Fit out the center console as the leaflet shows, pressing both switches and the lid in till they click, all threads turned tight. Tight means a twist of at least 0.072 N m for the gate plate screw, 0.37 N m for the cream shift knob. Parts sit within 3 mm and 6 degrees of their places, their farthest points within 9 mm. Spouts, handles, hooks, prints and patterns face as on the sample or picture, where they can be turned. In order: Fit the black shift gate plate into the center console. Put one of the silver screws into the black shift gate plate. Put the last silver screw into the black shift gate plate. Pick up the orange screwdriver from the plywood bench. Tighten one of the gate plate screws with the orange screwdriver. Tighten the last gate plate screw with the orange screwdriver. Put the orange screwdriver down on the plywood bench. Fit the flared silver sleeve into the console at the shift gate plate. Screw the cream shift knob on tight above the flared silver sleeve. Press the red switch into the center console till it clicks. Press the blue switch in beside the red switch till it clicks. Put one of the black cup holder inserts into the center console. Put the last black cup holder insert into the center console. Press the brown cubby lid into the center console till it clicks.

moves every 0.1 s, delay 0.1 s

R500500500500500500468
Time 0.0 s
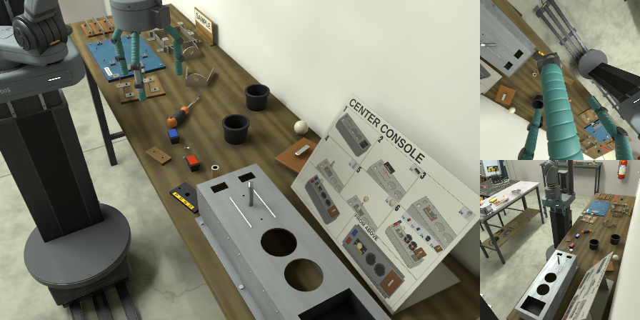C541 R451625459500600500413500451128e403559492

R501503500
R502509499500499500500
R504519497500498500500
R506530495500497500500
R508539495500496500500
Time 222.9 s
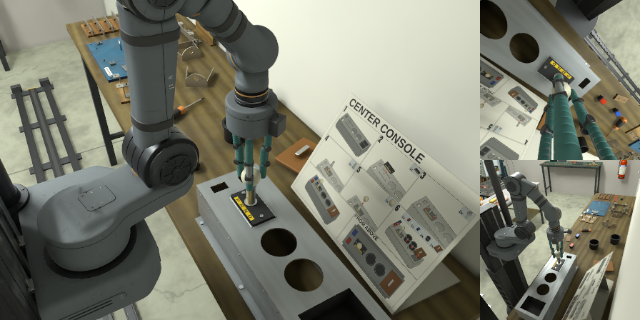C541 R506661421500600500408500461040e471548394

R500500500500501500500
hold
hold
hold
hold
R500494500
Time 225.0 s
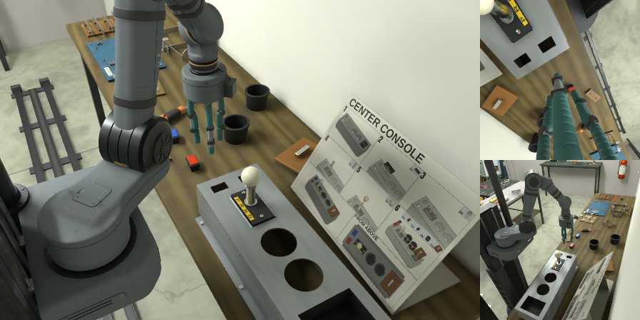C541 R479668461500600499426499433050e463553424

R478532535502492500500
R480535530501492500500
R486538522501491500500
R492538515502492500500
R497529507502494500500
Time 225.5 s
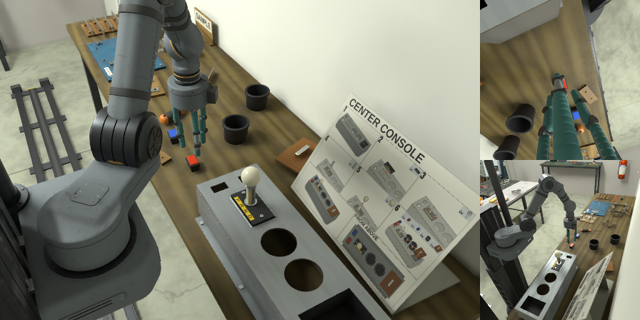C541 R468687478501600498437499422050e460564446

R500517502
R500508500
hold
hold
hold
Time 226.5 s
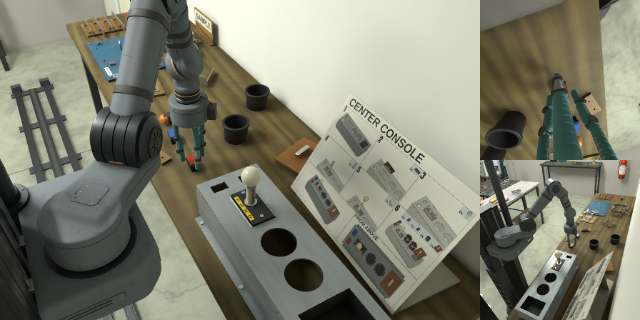C541 R467698479500600500442500419050e462571453

R500507500500500500475
R500504500
R500502500
hold
hold
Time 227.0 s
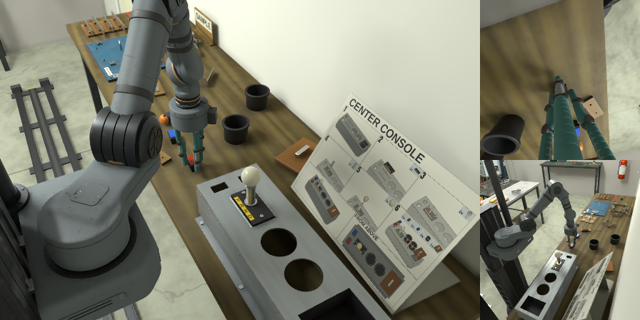C541 R467701479500600500442500418036e462573455

hold
R500494500
R500488499500498500500
R501486498500490500500
R503486495500480500500
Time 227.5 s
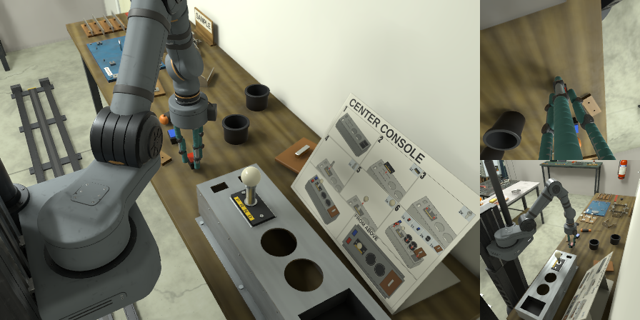C541 R467698479500600500445500417035e462571454

R507485489500475500500
R510483481500473500500
R515478473499473500500
R518474467499474500500
R520473465499476501500
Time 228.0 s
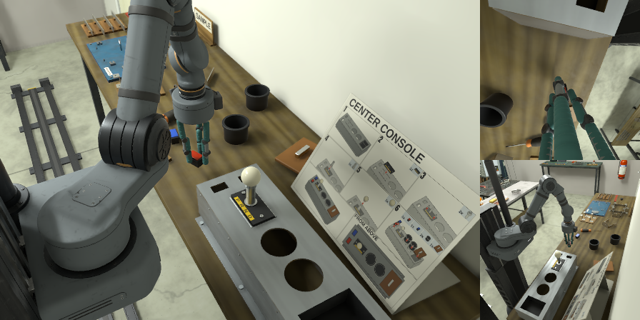C541 R471689471500600500485500401035e465563443

R520474464499478501500
R520475464499478500500
R520475464499476500500
R519478467499474500500
R517483470499473500500
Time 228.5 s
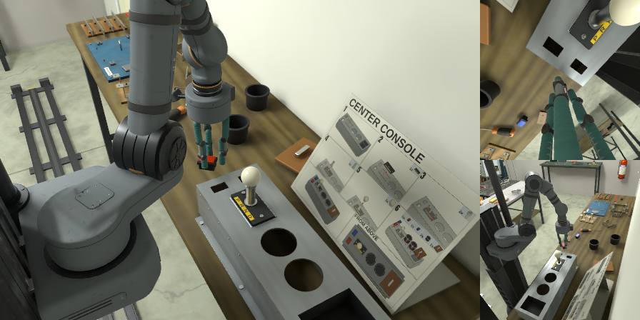C541 R484673449500600501535501406035e470552418

R514490475499473500500
R511496481499473500500
R508503487499473500500
R505508492500475500500
R502510496500481500500
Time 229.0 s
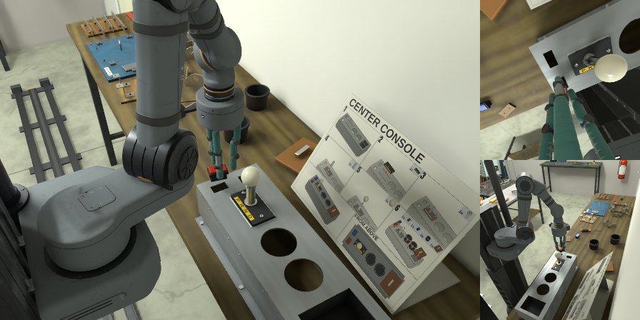C541 R490670438500600500577500436035e474550405

R501509499500488500500
R500506500500494500500
hold
hold
hold
R500503500500501500500
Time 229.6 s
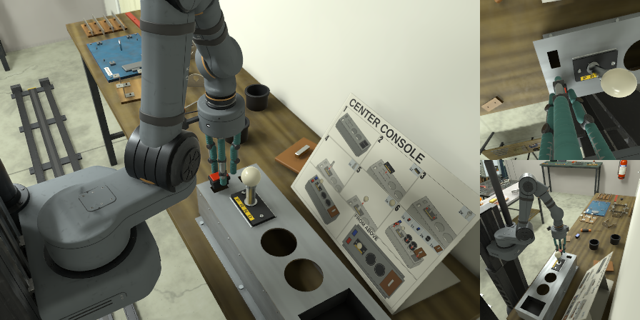C541 R490674437500600500586500449035e476551407

R500505500e505502502
R500506500e505502502
R500505500e504502502
R500506500e504502503
R500507500e505502504
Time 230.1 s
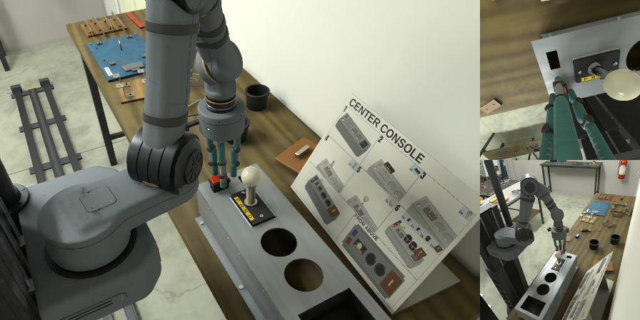C541 R490676437500600500586500448035e478552408

R500507500e505503504
R500507500e504503505
R500508500e504504506
R500508500e504504505
R500508500e504504506
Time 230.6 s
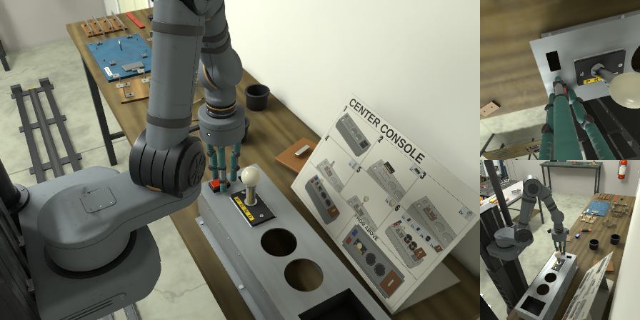C541 R490679437500600500586500448035e481554411

R500509500e504504506
Re503503505
R500507500
hold
hold
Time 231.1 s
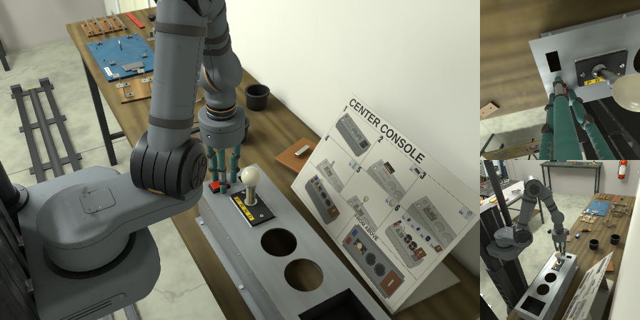C541 R490681437500600500586500448035e482554412

R500504500
R500501500
hold
hold
R500500500
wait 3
R500500500500500500512
hold
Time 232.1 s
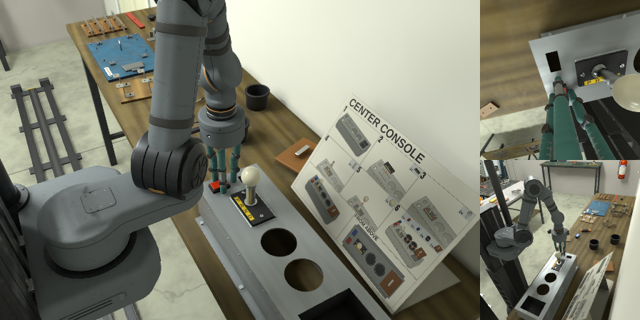C541 R490681437500600500586500448035e482554411

hold
hold
hold
hold
R500494500
R500488501500499499500e497497486
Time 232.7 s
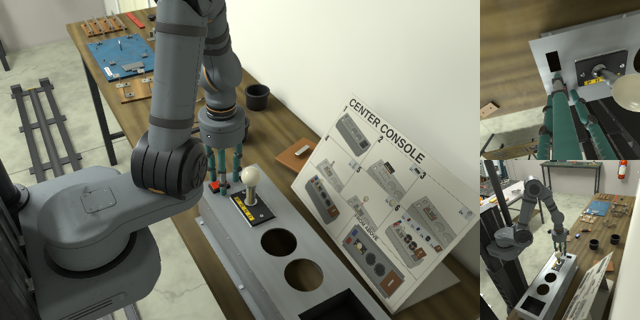C541 R490681437500600500586500448047e482554411

R497488507500491499500e497499488
R492491515500482500503
R484497529500479501500
R477503542500480501500
R475506547500484500500
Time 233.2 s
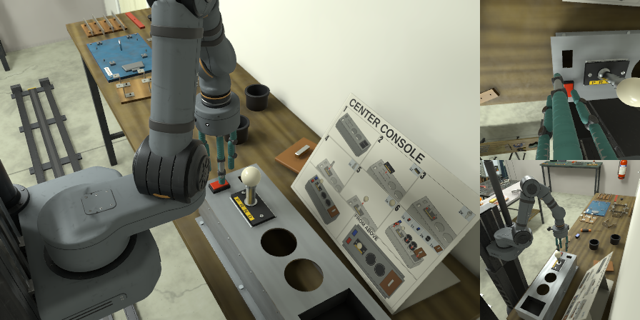C541 R487676444500600500595500468050e479554410

R475506547500486500500
R476506545501484500500
R476506546501481500500
R476506546501480500500
R475507546501480500500
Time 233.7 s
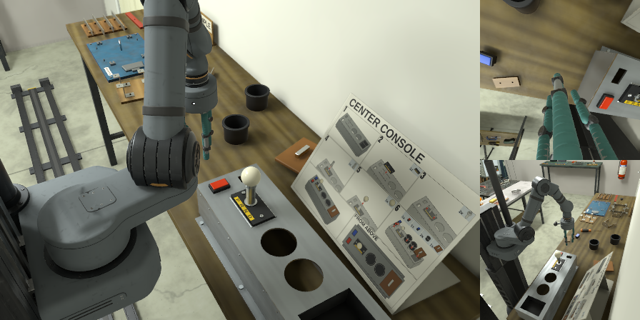C541 R473679469500600499600500500050e471561430

R475507546501480500500
R476506546501480500500
R476507546501482500500
R476508546501483500500
R476510546501482500500
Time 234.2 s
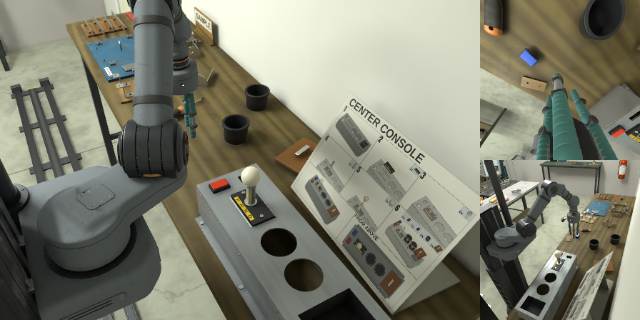C541 R459683495500600499593500537050e461572449

R477513544501481500500
R481519537502478500500
R485523528502477500500
R493520516502482500500
R499514506501490500500
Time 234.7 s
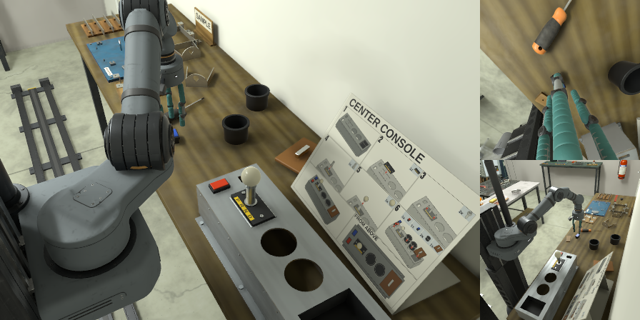C541 R447692516500600499571500570050e452589464

R501507501501496500500
hold
hold
hold
R499503499500499500500
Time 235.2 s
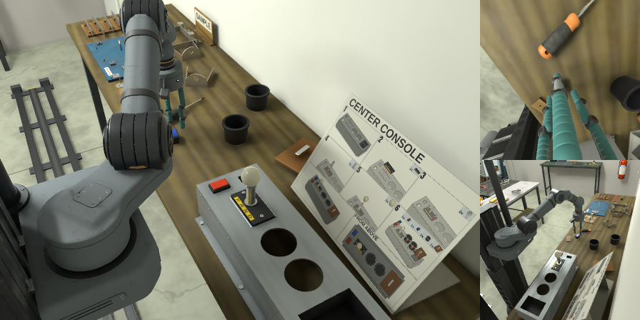C541 R447696517500600500565500576050e451592466

R499507499500498500500
R499510499
R499511500
R499510500500500501500
R499507500500500501476
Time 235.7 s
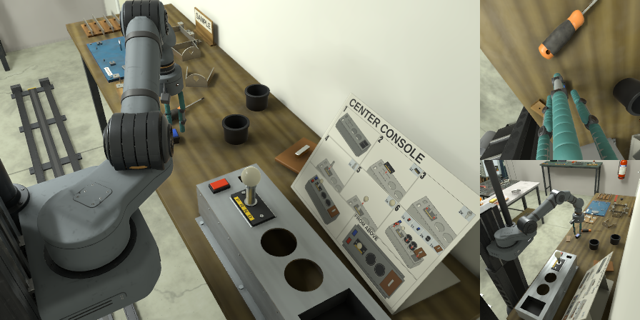C541 R446699517501600500563500577050e451594467

R501504500
hold
R500501500
hold
hold
